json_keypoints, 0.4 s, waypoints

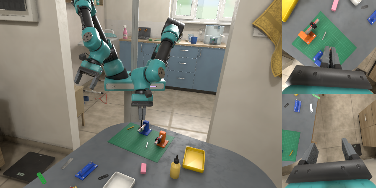R 646 -294 224, 50 -38 -78, -32 -92 24, 69. L 782 -30 113, 51 -2 -86, -4 -100 0, 4. Camera 1518 -137 536, -91 12 -39, 12 99 4
{"right": {"points": [586.7, -248.7, 317.4, 660.7, -253.5, 213.1, 631.9, -334.9, 234.4]}, "left": {"points": [721.5, -26.9, 216.2, 782.0, -41.9, 112.9, 783.0, -17.7, 112.9]}}

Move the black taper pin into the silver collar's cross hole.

{"right": {"points": [586.6, -248.6, 317.4, 660.7, -253.5, 213.1, 631.9, -334.9, 234.4]}, "left": {"points": [721.5, -27.1, 203.6, 782.0, -40.0, 100.3, 782.9, -20.0, 100.2]}}
